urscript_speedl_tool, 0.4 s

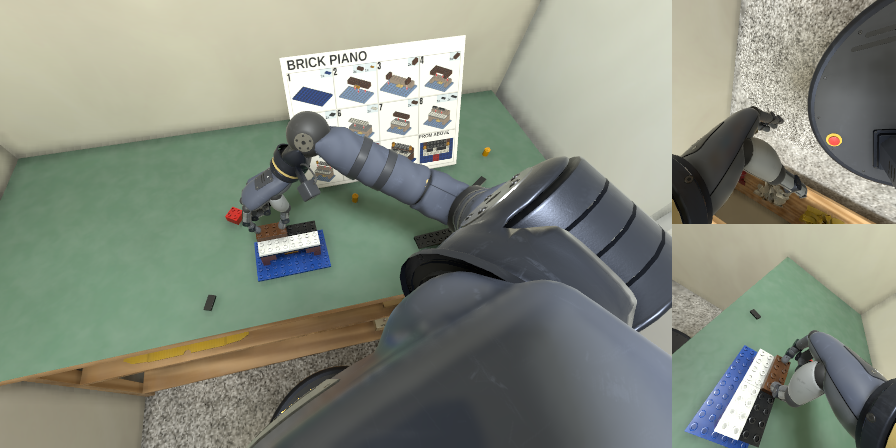R -136 552 341, 4 99 -10, -98 2 -22, 21, tips 15 24 124, 15 74 125, 6 45 63, -10 43 56, -22 42 51. L -185 977 -266, 65 66 -38, 69 -72 -8, 96, tips 15 12 123, 21 -106 124, 4 -106 125, -13 -107 122, -28 -104 102. Base. Head -43 58. Camera 1436, 0 85 53, 100 0 0

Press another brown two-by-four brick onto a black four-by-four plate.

speedl(in_tool([0.003, 0.005, -0.021, -0.04, 0.00, -0.01]), a=5) # right
rq_move(239) # right
set_thumb([-0.001, -0.012, 0.002]) # right
set_index([-0.001, 0.011, 0.002]) # right
set_middle([0.000, -0.003, 0.006]) # right
set_ring([0.000, -0.001, 0.003]) # right
set_little([0.001, -0.003, 0.002]) # right
speedl(in_tool([0.000, 0.000, 0.000, 0.00, 0.00, 0.00]), a=5) # left
rq_move(0) # left
set_thumb([0.000, 0.000, 0.000]) # left
set_index([0.000, 0.000, 0.000]) # left
set_middle([0.000, 0.000, 0.000]) # left
set_ring([0.000, 0.000, 0.000]) # left
set_little([0.000, 0.000, 0.000]) # left
set_base([0.000, 0.000, 0.000])
set_head([0.00, 0.00])
